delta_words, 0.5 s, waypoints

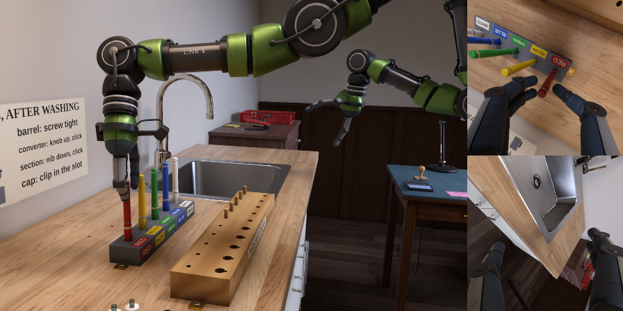R 304 164 1341, -56 70 45, -54 -72 44, 126, tips 0 -75 146, 12 74 147, -12 74 147. L -202 220 750, -2 96 27, 7 27 -96, 23, tips 0 20 145, 12 -20 147, -12 -20 146. Base. Camera 365, 0 20 98, 100 -2 0

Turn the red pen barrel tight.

R right 1 away 1 ccw 1i500500500m500500500 L right 3 up 1 away 2 ccw 76 close 1t500500500i500500500m500500500 B499500500
